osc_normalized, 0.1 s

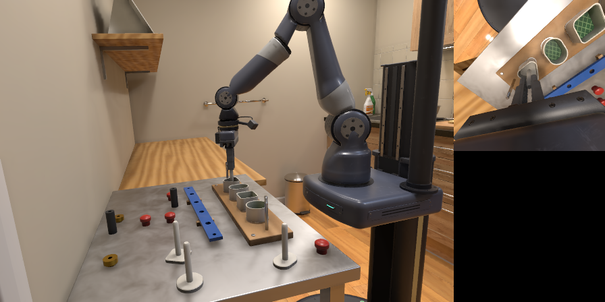R 397 -143 108, 0 0 -100, 42 91 0, 11. Base. Camera 644 725 342, -26 -95 -20, -96 27 -6

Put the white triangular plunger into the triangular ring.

[0.000, 0.000, 0.000, 0.000, 0.000, 0.000, 1.00, 0.000, 0.000, 0.000]
